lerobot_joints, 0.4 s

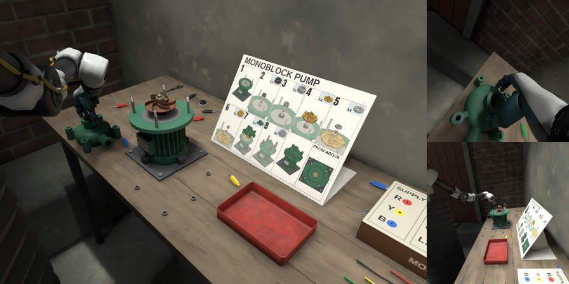R joints 42 -5 45 21 -57 -43, 629 -114 80, 0 0 -100, 78 63 0, 67, tips 15 6 124, 24 87 125, 6 88 125, -10 40 64, -21 39 58. Torso joints 443. Base. Camera -301 -446 592, 82 -7 -57, -10 -100 -1
{"j1.pos": 41.9, "j2.pos": -4.8, "j3.pos": 44.6, "j4.pos": 20.7, "j5.pos": -57.2, "j6.pos": -43.4, "grip.pos": 70, "thumb_x.pos": 15.3, "thumb_y.pos": 5.6, "thumb_z.pos": 124.1, "index_x.pos": 23.9, "index_y.pos": 87.1, "index_z.pos": 125.2, "middle_x.pos": 5.9, "middle_y.pos": 87.6, "middle_z.pos": 125.2, "ring_x.pos": -9.8, "ring_y.pos": 40.3, "ring_z.pos": 64.2, "little_x.pos": -20.9, "little_y.pos": 38.9, "little_z.pos": 58.1, "t1.pos": 442.8, "forward.pos": 0.0, "left.pos": 0.0, "turn_left.pos": 0.0}

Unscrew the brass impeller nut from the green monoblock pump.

{"j1.pos": 40.8, "j2.pos": -5.1, "j3.pos": 50.6, "j4.pos": 19.3, "j5.pos": -62.1, "j6.pos": -41.1, "grip.pos": 69, "thumb_x.pos": 15.3, "thumb_y.pos": 6.4, "thumb_z.pos": 124.0, "index_x.pos": 23.9, "index_y.pos": 86.9, "index_z.pos": 125.2, "middle_x.pos": 5.9, "middle_y.pos": 88.3, "middle_z.pos": 124.8, "ring_x.pos": -9.8, "ring_y.pos": 40.3, "ring_z.pos": 66.2, "little_x.pos": -21.0, "little_y.pos": 39.0, "little_z.pos": 59.7, "t1.pos": 442.8, "forward.pos": 0.1, "left.pos": 0.0, "turn_left.pos": 0.0}
